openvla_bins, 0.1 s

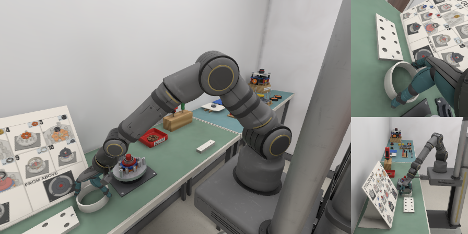R -263 246 525, 2 92 39, -100 -1 7, 81, tips 13 -14 102, 18 92 103, 3 89 106. Base. Camera 453, -1 -92 -39

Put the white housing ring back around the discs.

129 117 124 128 126 127 242 128 128 128 128 128 128 128 128 128 128 128 128
